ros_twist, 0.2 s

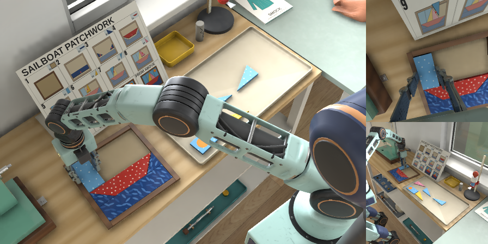R 555 362 37, 1 -1 -100, 3 -100 1, 52. Base. Camera -101 482 1177, 45 -33 -83, -59 -80 -1

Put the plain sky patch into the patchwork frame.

twist: {linear: {x: 0.004, y: 0.001, z: -0.009}, angular: {x: 0.01, y: 0.03, z: -0.04}}
gripper: {position: 0.067}
cmd_vel: {linear: {x: 0.000, y: 0.000}, angular: {z: 0.00}}
